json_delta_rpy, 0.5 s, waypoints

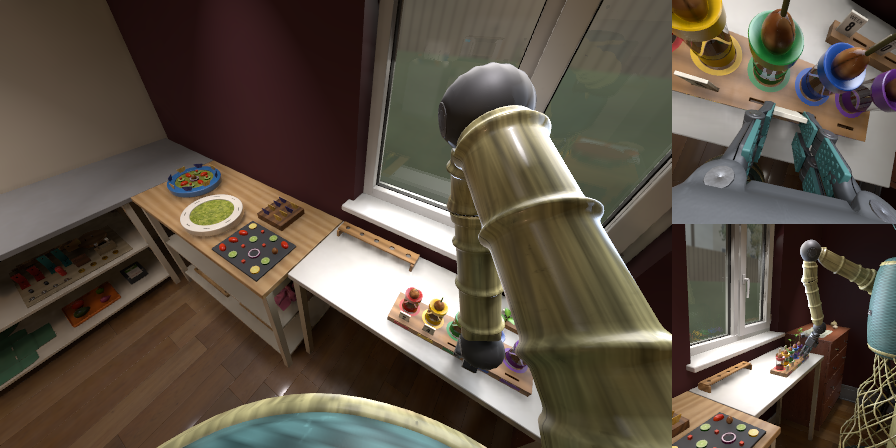R 521 -287 890, 37 -24 -90, -34 -93 11, 35. Base. Camera 131 20 1668, 73 17 -67, 23 -97 0

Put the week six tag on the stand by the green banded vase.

{"arm": {"position": {"x": 17.7, "y": 34.2, "z": -19.2}, "rotation": {"roll": 0.0, "pitch": -0.7, "yaw": 0.2}, "grip": 0.23}}
